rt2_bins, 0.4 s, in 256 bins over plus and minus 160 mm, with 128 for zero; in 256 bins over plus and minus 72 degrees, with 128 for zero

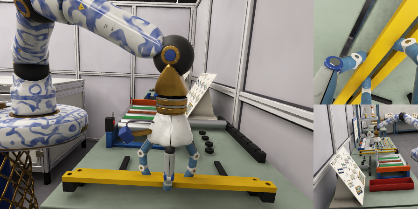R 552 -314 57, 1 0 -100, 0 100 0, 57, tips 0 -7 147, 44 26 147, -44 27 147. Base. Camera 535 -666 286, -3 98 -19, 100 4 4

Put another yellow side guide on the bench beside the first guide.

0 128 129 120 124 129 128 180 128 128 128 128 128 128 128 128 128 128 128 128
